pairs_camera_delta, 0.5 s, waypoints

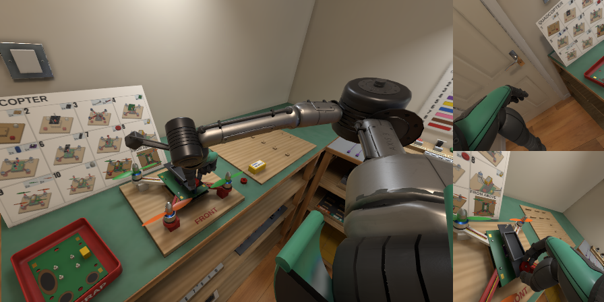R -86 78 504, -8 80 59, 14 -58 80, 17, tips 15 30 124, 24 63 125, 6 62 125, -10 40 63, -21 39 56. L -483 164 57, -11 84 53, 70 44 -56, 96, tips 15 12 123, 21 -106 124, 4 -106 125, -13 -107 122, -28 -104 102. Base. Head -46 26. Camera 1303, 10 -85 -52

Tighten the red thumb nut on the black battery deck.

R: position x=-2 y=-1 z=+1 rotation rx=-2.2 ry=+17.7 rz=+11.2 grip=-16 thumb thumb_x=+3 thumb_y=+20 thumb_z=-7 index index_x=-2 index_y=-9 index_z=-3 middle middle_x=-1 middle_y=-8 middle_z=-3 ring ring_x=+0 ring_y=+1 ring_z=-5 little little_x=+0 little_y=+1 little_z=-4 | L: position x=+0 y=+0 z=+0 | base forward=+0 left=+0 turn_left=+0.0 | head pan=+0.1 tilt=+0.0
